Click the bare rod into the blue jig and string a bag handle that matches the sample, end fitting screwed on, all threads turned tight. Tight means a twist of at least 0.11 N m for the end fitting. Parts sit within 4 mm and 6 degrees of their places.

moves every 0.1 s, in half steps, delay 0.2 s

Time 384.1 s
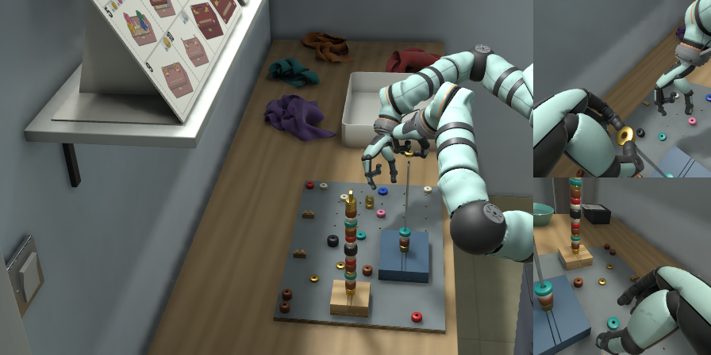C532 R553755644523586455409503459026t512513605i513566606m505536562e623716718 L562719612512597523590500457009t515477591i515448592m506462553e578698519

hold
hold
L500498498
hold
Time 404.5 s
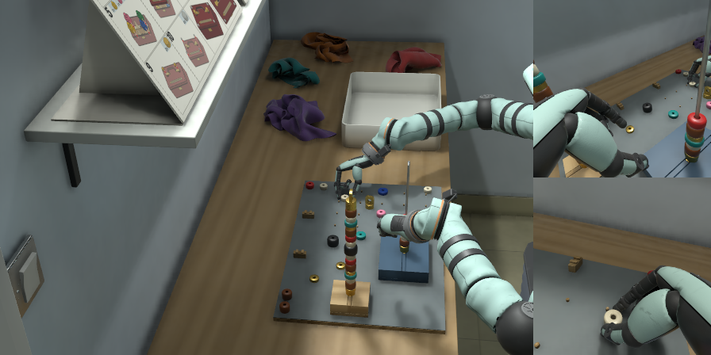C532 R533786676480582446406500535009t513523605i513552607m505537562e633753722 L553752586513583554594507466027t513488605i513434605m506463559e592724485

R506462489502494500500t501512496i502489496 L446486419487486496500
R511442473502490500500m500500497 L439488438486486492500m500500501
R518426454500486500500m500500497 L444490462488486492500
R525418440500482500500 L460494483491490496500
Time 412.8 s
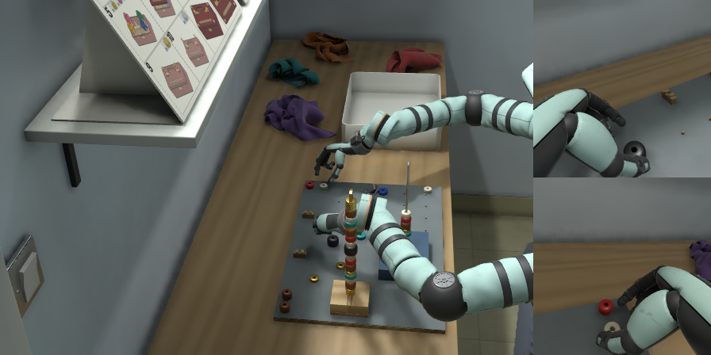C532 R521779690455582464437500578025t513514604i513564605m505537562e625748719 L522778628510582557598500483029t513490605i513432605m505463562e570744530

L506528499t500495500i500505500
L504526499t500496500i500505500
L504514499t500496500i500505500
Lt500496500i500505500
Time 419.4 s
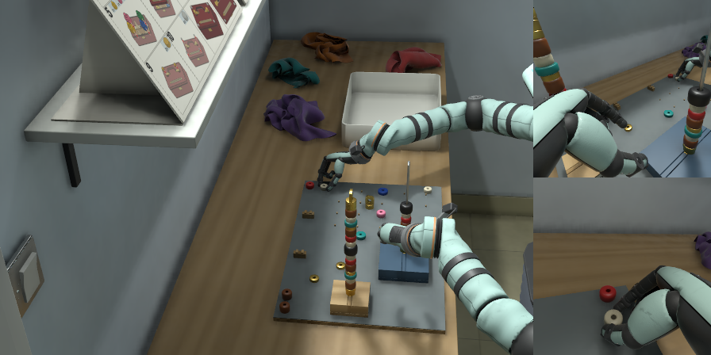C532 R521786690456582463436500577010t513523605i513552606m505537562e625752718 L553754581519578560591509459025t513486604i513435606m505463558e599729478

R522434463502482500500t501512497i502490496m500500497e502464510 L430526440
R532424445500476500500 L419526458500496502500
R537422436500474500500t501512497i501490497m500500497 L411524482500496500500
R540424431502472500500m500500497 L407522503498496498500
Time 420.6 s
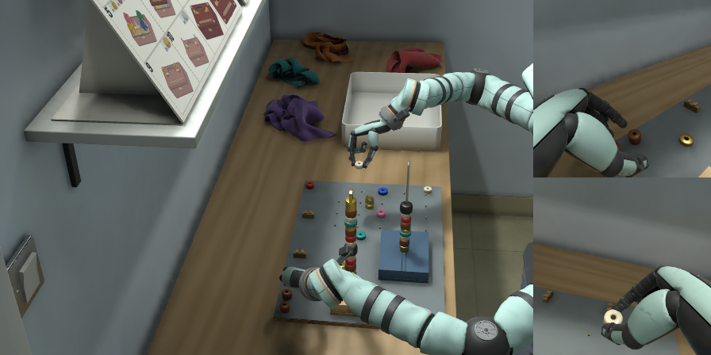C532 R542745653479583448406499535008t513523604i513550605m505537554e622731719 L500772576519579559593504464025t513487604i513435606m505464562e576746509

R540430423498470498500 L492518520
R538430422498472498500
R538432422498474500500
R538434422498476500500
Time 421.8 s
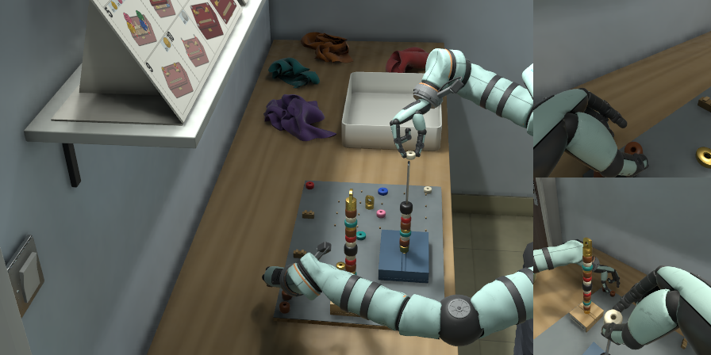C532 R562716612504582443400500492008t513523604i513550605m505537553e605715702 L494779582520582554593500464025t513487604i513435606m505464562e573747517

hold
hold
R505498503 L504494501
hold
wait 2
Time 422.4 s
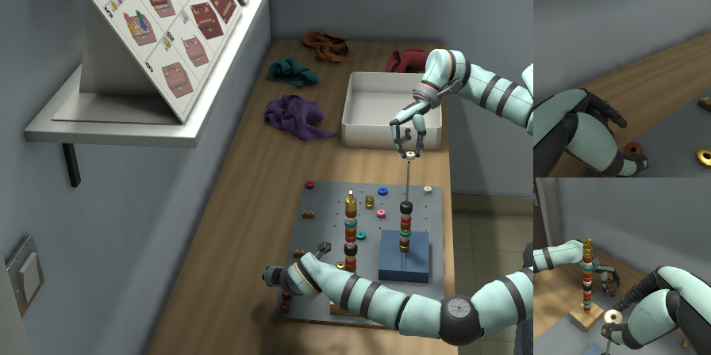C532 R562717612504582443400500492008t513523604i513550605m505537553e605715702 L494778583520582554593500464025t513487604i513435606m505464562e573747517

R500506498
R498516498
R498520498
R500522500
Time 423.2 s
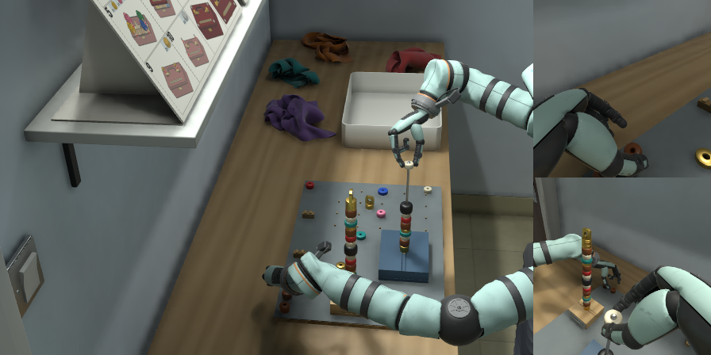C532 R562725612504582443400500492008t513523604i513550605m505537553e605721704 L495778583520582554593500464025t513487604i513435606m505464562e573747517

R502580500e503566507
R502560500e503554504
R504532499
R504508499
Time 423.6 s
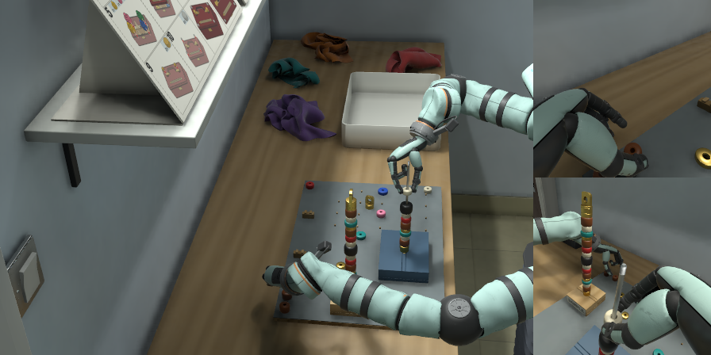C532 R562743612504582443400500492008t513524604i513551606m506538552e606733706 L494778583520582554593500464025t513487604i513435606m505464562e573747517

hold
hold
Rt501508498i501492497
Rt500503499i500497499
Rt500499500i500501500
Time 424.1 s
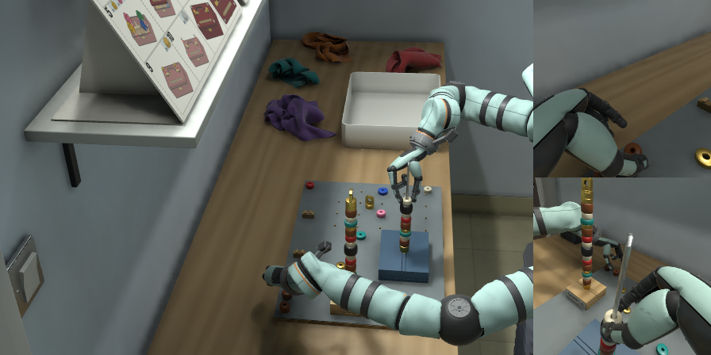C532 R562745612504582443400500492008t513524604i513551606m506538552e606734706 L495778583520582554593500464025t513487604i513435606m505464562e573747517

Rt500499500i500501500
Rt500498500i500502500
Rt500498500i500502500
Rt500494500i500507500m500500501
Rt500489500i500513500m500497503
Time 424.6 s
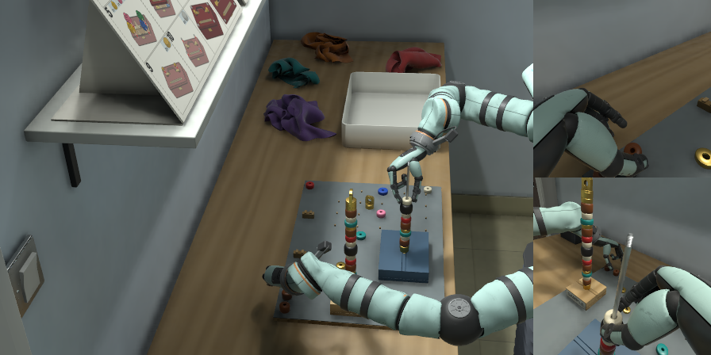C532 R562745612504582443400500492011t513522604i513553606m506538552e606734706 L495778583520582554593500464025t513487604i513435606m505464562e573747517

Rt500492500i500511499m500499506
Rt500496500
Ri500502500m500500505
Rm500500505
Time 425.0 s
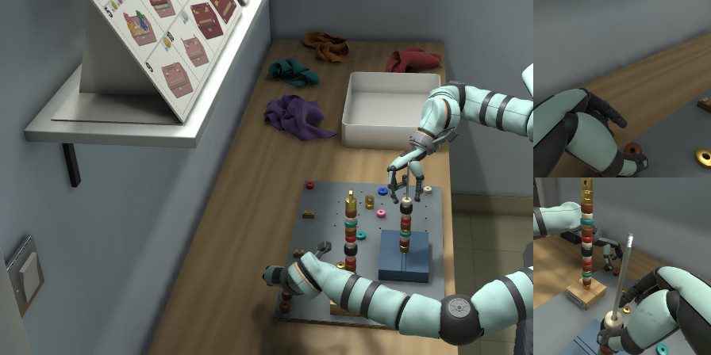C532 R562745612504582443400500492025t513513604i513564605m506536556e606734706 L494778583520582554593500464025t513487604i513435606m505464562e573747517

R501498504
R498498523
R493500546498502500500
R481510571500504498500 L502496502
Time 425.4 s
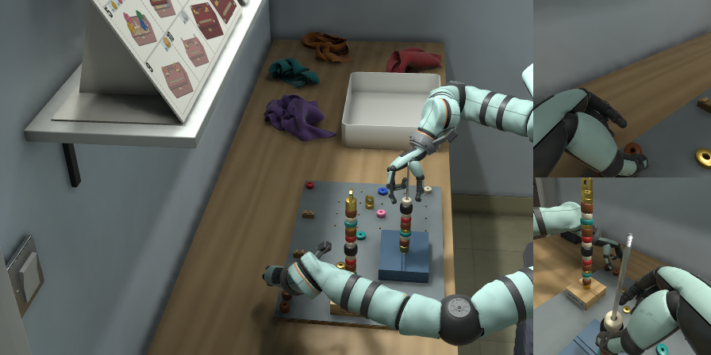C532 R562745612504582443400500492026t513513604i513566606m506536561e607734706 L494778583520582554593500464025t513487604i513435606m505464562e573747517

R469522585500504498500
R460528589500504500500
R455532586500504500500
R450532581500504500500
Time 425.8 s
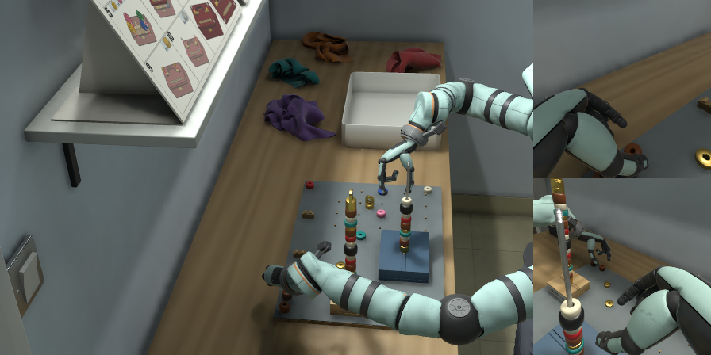C532 R557748626504582442400501494026t513513604i513566606m506537562e615737714 L494778583520582554593501464025t513487604i513435606m505464562e573747517

R448532579502504500500
R446530578502504502500
R446530578500504502500
R444530578500504500500
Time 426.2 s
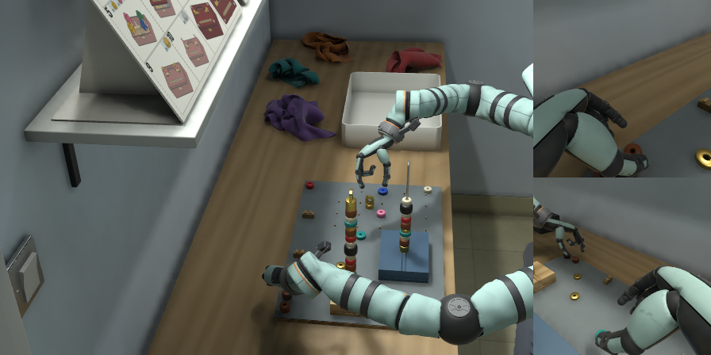C532 R544757647503582443400501497026t513513604i513566606m506537562e623742719 L494778583520582554593500464025t513487604i513435606m505464562e573747517

R441528576 L504496499
R443526576500504502500
R443526576
R444526578
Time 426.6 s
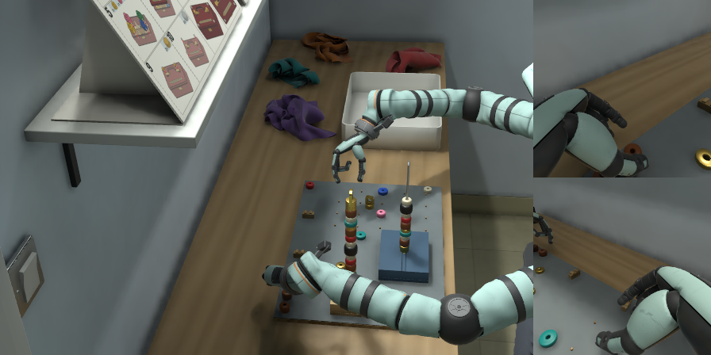C532 R531764664502581442400501498026t513513604i513566606m506537562e621746717 L494778583520582554593500464025t513487604i513435606m505464562e573747517

R444526578
R446530578502504502500
R450534571
R467536551
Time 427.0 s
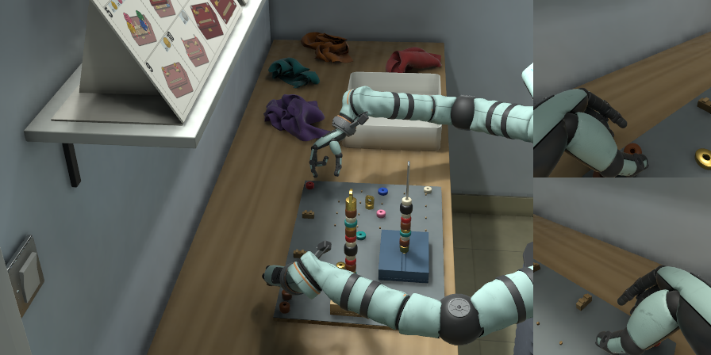C532 R520770680501581442400501499026t513513604i513566606m506537562e615748712 L494778583520582554593500464025t513487604i513435606m505464562e573747517

R483536530
R494522511
R500504500
hold
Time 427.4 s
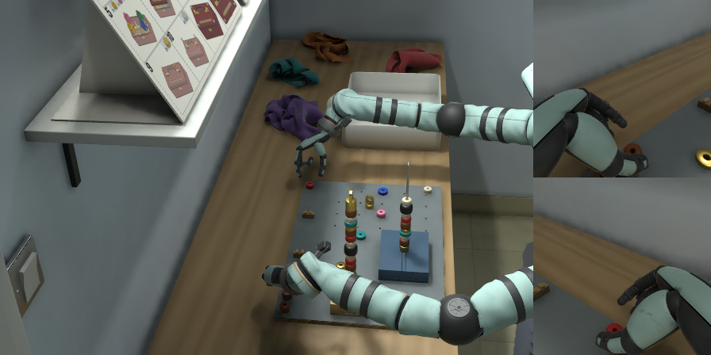C532 R512779692500581442400501500026t513513604i513566606m506537562e607749704 L494778583520582554593500464025t513487604i513435606m505464562e573747517

R504494497500500500500
R504496497
hold
hold
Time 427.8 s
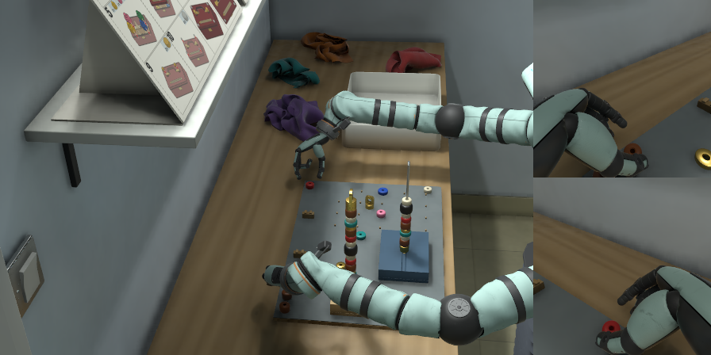C532 R511780693500582442400500501026t513513604i513566606m506537562e607749703 L494778583520582554593500464025t513487604i513435606m505464562e573747517

hold
R506494497
hold
R506496497
hold
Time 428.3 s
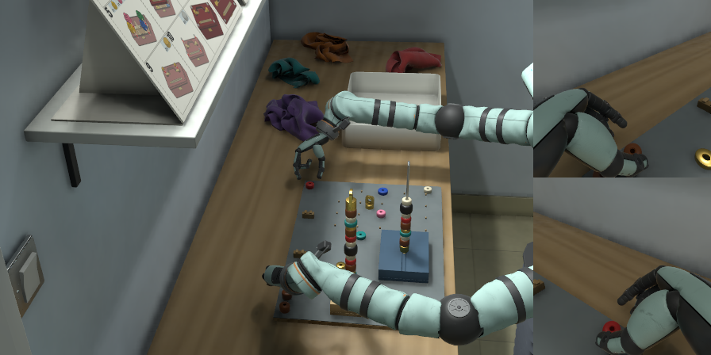C532 R511779692500582442400501501026t513513604i513566606m506537562e607749703 L494778583520582554593500464025t513487604i513435606m505464562e573747517

hold
hold
R504508499t500505500i500494500
R504520499
R504526499i500494500
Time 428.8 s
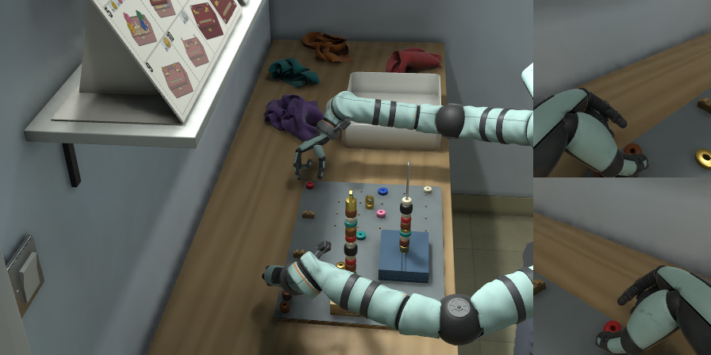C532 R512779692500582442400501501026t513513604i513566606m506537562e607749703 L494778583520582554593500464025t513487604i513435606m505464562e573747517

R504522501t500504500i500494500
R506512501502502502500t500504500i500494500
Ri500494500
Rt499504500i500494500
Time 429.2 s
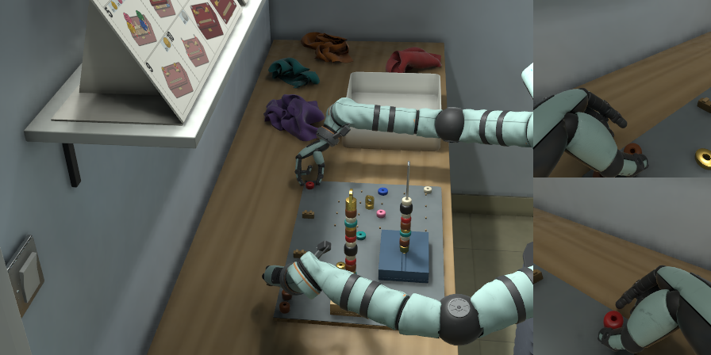C532 R511785693500582442400501501018t513518604i513559606m506537562e607751702 L494778583520582554593500464025t513487604i513435606m505464562e573747517

Rt499504500i500494500
R504496497t499501500i500497499
R503492495t501505499i501494498m500500499
R508474490500498500500t501509498i502490497m500500497
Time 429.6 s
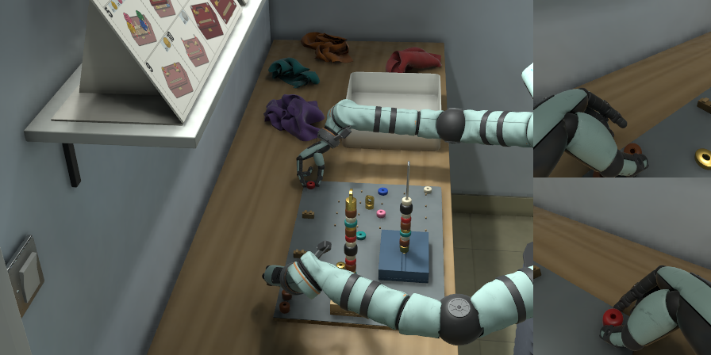C532 R512786693499582443400500501012t513521605i513553606m506537562e607752703 L494778583520582554593500464025t513487604i513435606m505464562e573747517

R515454481t502512497i502489496
R525438463t501511497m500500497
R537428446498498500500t501512497i502489497m500500497
R545428435
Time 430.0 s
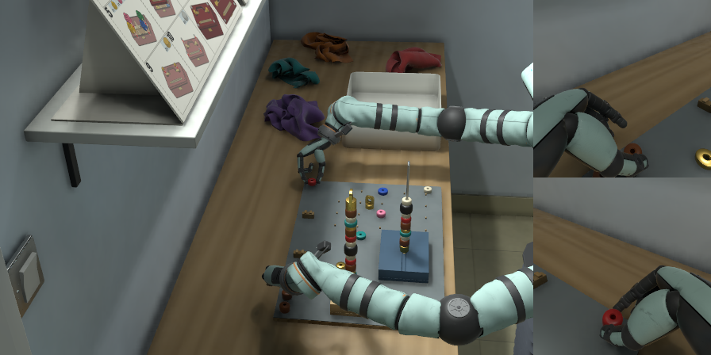C532 R513780690500582443400500501010t513521604i513551605m506537560e611751707 L494778583520582554593500464025t513487604i513435606m505464562e573747517

R548432430500496498500i501489497m500500497
R548434430500496498500
R546434430498496498500
R548436430m500500498
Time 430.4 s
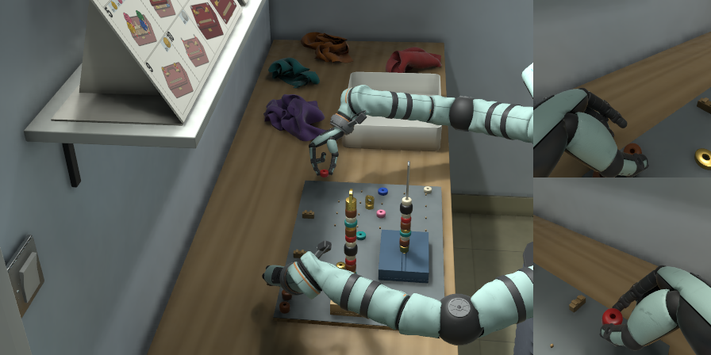C532 R523765676501582443400500499010t514522604i513551606m506537556e617746714 L494778583520582554593500464025t513487604i513435606m505464562e573747517

R548436430498496500500
R548434430
R547434428500496498500m500501498
R545434428
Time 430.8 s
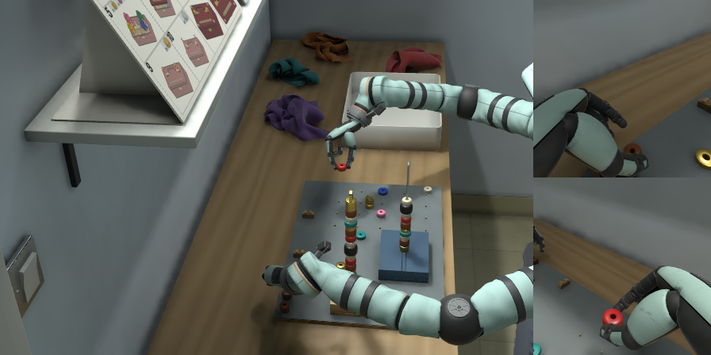C532 R532752661501582443400500498010t514522604i513551606m506537554e619740717 L494778583520582554593500464025t513487604i513435606m505464562e573747517

R546436430
R548436430498496500500
R548434430
R546436430
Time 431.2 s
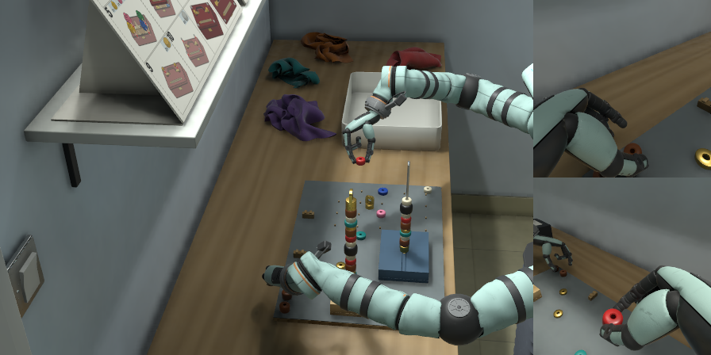C532 R541740647502582443400501497010t514522604i513551606m506538553e618733716 L494778583520582554593500464025t513487604i513435606m505464562e573747517

R545436428500498500500
R545438428500496500500
R545440426
R545446428
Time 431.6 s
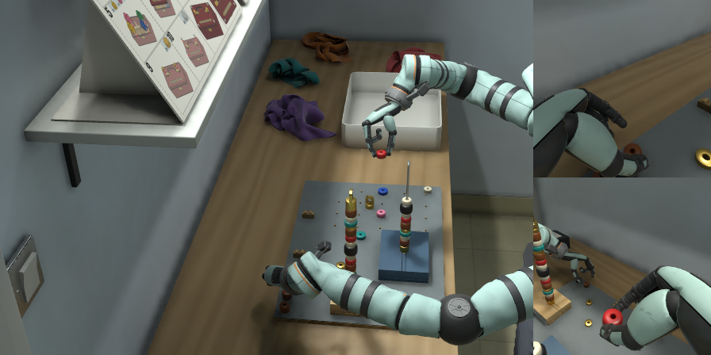C532 R552725630503582443400500495010t514522604i513551606m506538553e612721710 L494778583520582554593500464025t513487604i513435606m505464562e573747517

R542456431500498500500
R531478449
R521500470498498500500
R512506486
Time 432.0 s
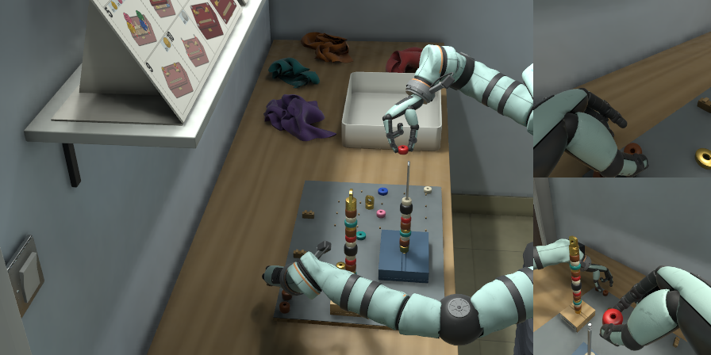C532 R560716616504582443400500493010t514522604i513551606m506538553e608713704 L494778583520582554593500464025t513487604i513435606m505464562e573747517

hold
hold
hold
hold
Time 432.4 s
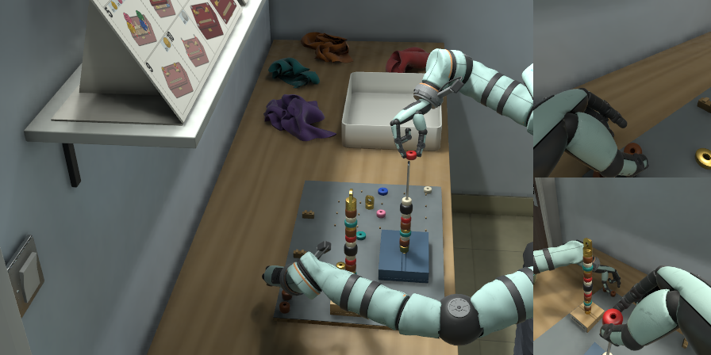C532 R563716612504582443400500493010t514522604i513551606m506538553e606713703 L494778583520582554593500464025t513487604i513435606m505464562e573747517

hold
R501498504
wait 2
R502498500
hold
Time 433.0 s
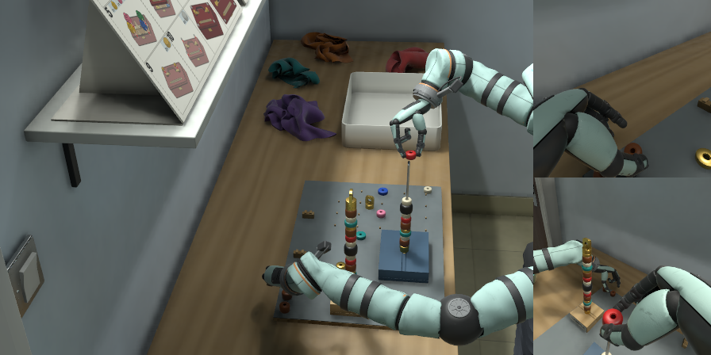C532 R562716612504582443400500493010t514522604i513551606m506538553e607713703 L494778583520582554593500464025t513487604i513435606m505464562e573747517

R502498500
R498506500
R496514501
R498520500
R502522500
R502526500
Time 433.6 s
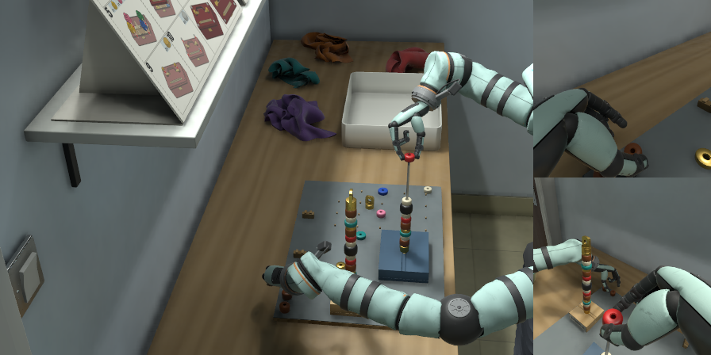C532 R561719612504582443400500493010t514522604i513551606m506538553e606715703 L494778583520582554593500464025t513487604i513435606m505464562e573747517

R502534500
R502558500
R502578502
R502576502e499562506
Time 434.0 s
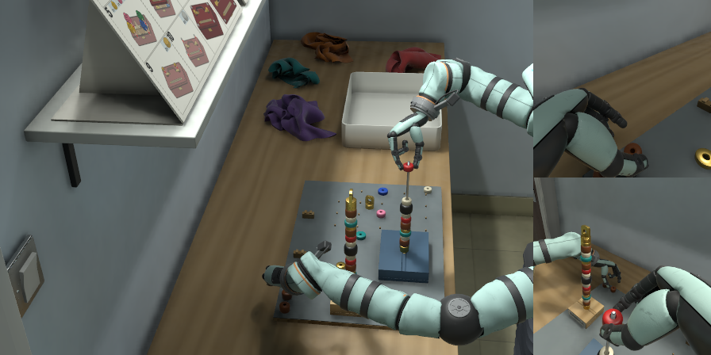C532 R561725612504582443400500493011t514521604i513551606m506538553e606718704 L494778583520582554593501464025t513487604i513435606m505464562e573747517

R502560500e499552504
R502534500
hold
hold
